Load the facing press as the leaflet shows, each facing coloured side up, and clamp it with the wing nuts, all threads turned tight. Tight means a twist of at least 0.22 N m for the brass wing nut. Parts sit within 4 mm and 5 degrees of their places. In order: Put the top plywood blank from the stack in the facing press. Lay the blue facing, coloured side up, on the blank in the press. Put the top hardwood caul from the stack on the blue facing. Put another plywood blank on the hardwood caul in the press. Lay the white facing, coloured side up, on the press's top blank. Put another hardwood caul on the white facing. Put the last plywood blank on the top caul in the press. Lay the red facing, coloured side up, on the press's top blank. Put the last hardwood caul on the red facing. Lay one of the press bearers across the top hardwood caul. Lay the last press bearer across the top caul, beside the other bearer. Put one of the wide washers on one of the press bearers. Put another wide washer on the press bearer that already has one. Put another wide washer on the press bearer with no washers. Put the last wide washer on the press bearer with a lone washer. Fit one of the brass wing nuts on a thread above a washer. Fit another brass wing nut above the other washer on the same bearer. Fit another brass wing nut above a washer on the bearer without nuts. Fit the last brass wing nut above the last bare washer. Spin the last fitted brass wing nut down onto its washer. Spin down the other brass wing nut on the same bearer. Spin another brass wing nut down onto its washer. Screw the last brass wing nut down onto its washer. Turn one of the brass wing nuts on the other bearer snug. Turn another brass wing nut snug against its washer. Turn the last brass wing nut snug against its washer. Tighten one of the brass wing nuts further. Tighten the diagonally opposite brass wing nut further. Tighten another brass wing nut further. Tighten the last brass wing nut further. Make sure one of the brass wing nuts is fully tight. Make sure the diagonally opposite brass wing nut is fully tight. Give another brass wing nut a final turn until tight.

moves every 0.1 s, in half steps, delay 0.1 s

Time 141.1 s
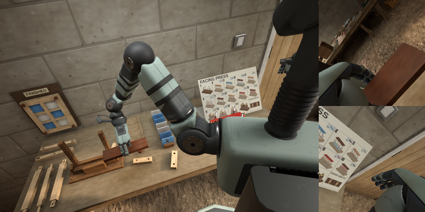C537 R645616441500600500523500597080t513490603i518589604m503590605r489590602e656550351 L442641366500600500468500595050t512492605i520430605m505430605r492465548e478543368

L576472595
L579488598
L581498596
L583502589500502500500
L585504580
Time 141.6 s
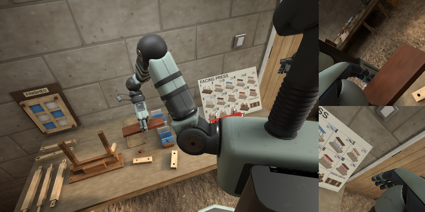C537 R645616441500600500523500597080t513490603i518589604m503590605r489590602e656550351 L462635392500600500468500595049t512492605i520430605m505430605r492465548e486541373

L587504571502516500500
L585504562501534498500
L585504554500552500500
L585504547500564500500
L584502539502572500500
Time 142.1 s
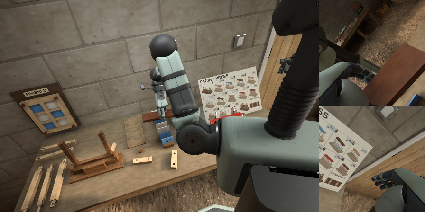C537 R644616441500600500523500597080t513490603i518589604m503590605r489590602e656550351 L484637411500600500491500600049t512492605i520430605m505430605r492465548e497544384

L582502532502576500500
L578502524502578500500
L575502521500580500500
L572502518500582500500
L573502513500582500500
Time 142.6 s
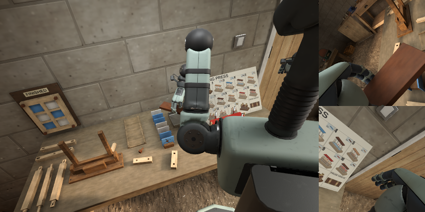C537 R645616441500600500523500597080t513490603i518589604m503590605r489590602e656550351 L506638421500600500557500582049t512492605i520430605m505430605r492465548e526544385

L573502511502582500500e571500460
L572504507502584500500e544498469
L571502505500584500500e520494479
L571502503500584500500e503494487
L570502502500582500500e493494496
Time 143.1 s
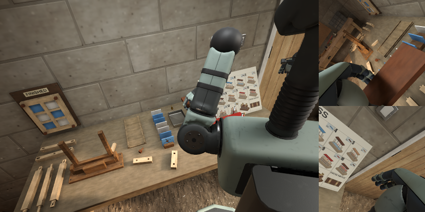C537 R645616441500600500523500597080t513490603i518589604m503590605r489590602e656549351 L526639424500600500598500519049t512492605i520430605m505430605r492465548e541543376

L572504501500582500500e485496506
L576504500500582500500e486498510
L578506498500582500500e488502511
L582504499500578500500e500502502
L584506498500576500500e503506505
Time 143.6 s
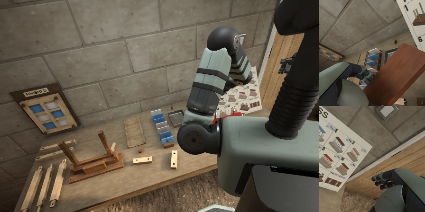C537 R645616441500600500523500597080t513490603i518589604m503590605r489590602e656550351 L547640425500600500584500445049t512492605i520430605m505430605r492465548e538542376

L588510499500572500500e509510510
L590516499500566498500
L584522498500552498500
L569528498500536500500e526530524
L545530497500520500500e518532533
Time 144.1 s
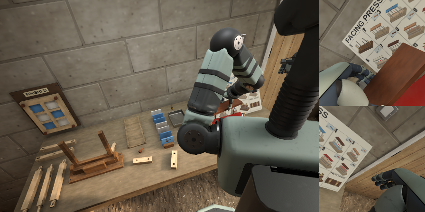C537 R645616441500600500523500597080t513490603i518589604m503590605r489590602e656550351 L570644426500600500537500407050t512492605i520430605m505430605r492465548e542545377

L516530500
L500520500
hold
L497498497
hold
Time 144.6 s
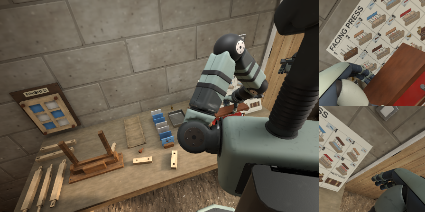C537 R645616441500600500523500597080t513490603i518589604m503590605r489590602e656549351 L576650426499600500528500404050t512492605i520430605m505430605r492465548e546550382

hold
hold
L496498499
L494498499
hold
hold
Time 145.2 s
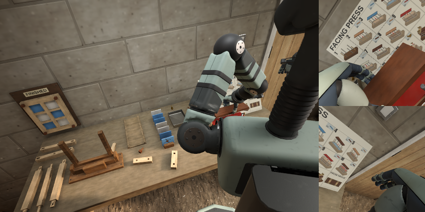C537 R645616441500600500523500597080t513490603i518589604m503590605r489590602e656550351 L576650426499600500529500404050t512492604i520430605m505430605r492465548e546550382

hold
L500506498
L500512498500502500500
L500512498
L498512499
L498512499
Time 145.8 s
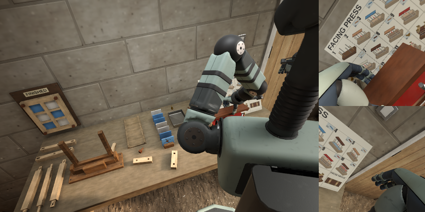C537 R645616441500600500523500597080t513490603i518589604m503590605r489590602e656549351 L576652426499600500528500404050t512492604i520430605m505430605r492465548e546551383

L497512497e498516519
L497512497e495518524
L498512499e497518521
hold
hold
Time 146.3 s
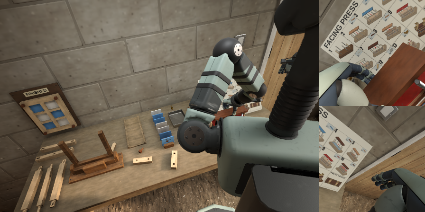C537 R645616441500600500523500597080t513490603i518589604m503590605r489590602e656550351 L576656426499600500528500404050t512492604i520430605m505430605r492465548e547554387

L498498499
hold
L498500499
L498508499
L498520499
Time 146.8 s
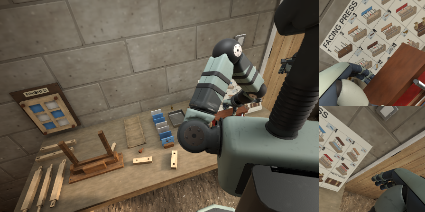C537 R645616441500600500523500597080t513490603i518589604m503590605r489590602e656550351 L576656426499600500528500404050t512492605i520430605m505430605r492465548e547555387

L498532499
L498538499e510536524
L498534499e503536528
L498524499e499528523
hold
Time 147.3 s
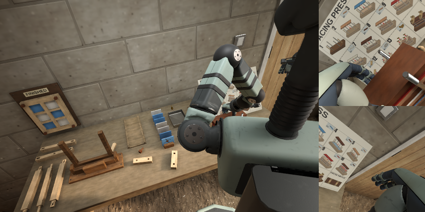C537 R645616441500600500523500597080t513490603i518589604m503590605r489590602e656550351 L576665426499600500528500404050t512492605i520430605m505430605r492465548e549561391

hold
hold
hold
L498500499
hold
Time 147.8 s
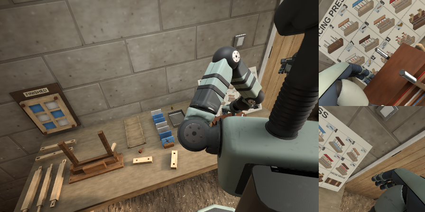C537 R645616441500600500523500597080t513490603i518589604m503590605r489590602e656550351 L576666426499600500528500404050t512492604i520430605m505430605r492465548e549563392

hold
L498502499
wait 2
Lt501484498i499509499m500508499r500499499e498506507
L498500499t500494500i500503500m500503500r500500499
Lt500501500i500499500m500499500r500501500e496508509
L497496497r500501501
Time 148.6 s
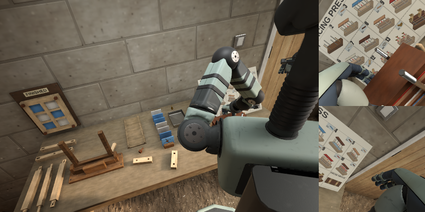C537 R645616441500600500523500597080t513490603i518589604m503590605r489590602e656550351 L576666426499600500528500404050t512493604i520430605m505430605r492464547e548563393

L497482497i500499500m500499500r500500501e487498507
L497464497t500501500i500499500m500499500e480484501
L493444496t500503500i500497500m500497500e473468492
L484432494500498500500t500505500i500494500m500494500r500501502e469456483
L466436488500490500500r500501504e467450475
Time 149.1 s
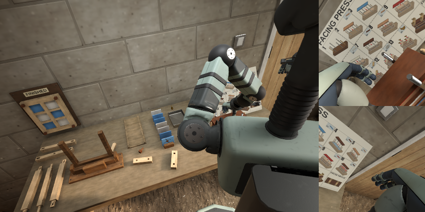C537 R645616441500600500523500597080t513490603i518589604m503590605r489590602e656550351 L576659426499600500528500404055t512495604i520428605m505427605r492465548e544560393

L446446480500478500500r500501505e465454475
L422462474500466500500r500501505
L404478470500456500500
L397494467500450500500r500500502e469482493
L399506465500444500500e477488497
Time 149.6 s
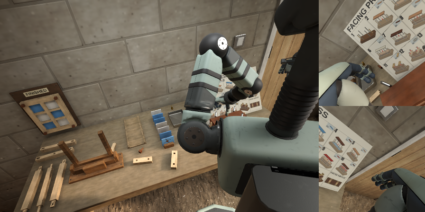C537 R645616441500600500523500597080t513490603i518589604m503590605r489590602e656550351 L560647420500600500549500413064t512499604i520423605m505422605r492466554e534549388

L403514466500438500500r500500501e486492495
L408518467500436500500e484498504
L410518470500434500500
L412520470500432500500
L412522470500430500500
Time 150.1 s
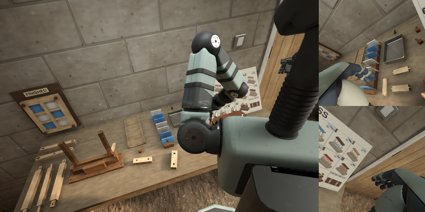C537 R645616441500600500523500597080t513490603i518589604m503590605r489590602e656550351 L536651411500600500588500452064t512499604i520423605m505422605r492466555e528547388

L414522469500430500500
L415520471500430500500
L417520471500430500500
L417520471500430500500e415528523
L417522471500430500500
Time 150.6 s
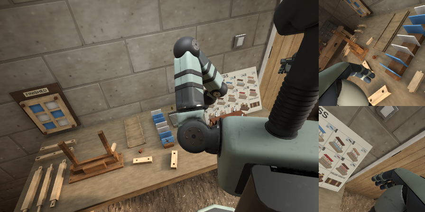C537 R645616441500600500523500597080t513490603i518589604m503590605r489590602e656550351 L513656404500600500599500515064t512499604i520423605m505422605r492466555e512552395

L417522471500430500500
L417520471500430500500
L414520469500432500500
L412522470500434500500
L412522470500434500500
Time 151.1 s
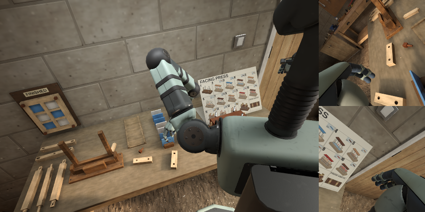C537 R645616441500600500523500597080t513490603i518589604m503590605r489590602e656549351 L491662396500600500570500572064t512499604i520423605m505422605r492466555e485559394

L412524470500436500500
L410526468500440500500e428526456
L408528467500446500500e440524457
L406532467502452501500e447528459
L410536468500458502500e453534466
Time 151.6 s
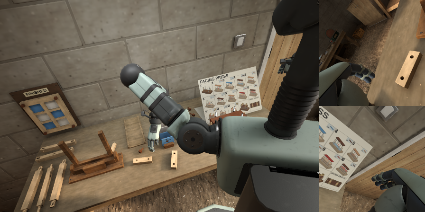C537 R645616441500600500523500597080t513490603i518589604m503590605r489590602e656550351 L467669387501600499520500598064t512499604i520423605m505422605r492466555e463567382

L426540473500468502500
L446540480500480500500
L470536489500490500500
L490530494
L501518498
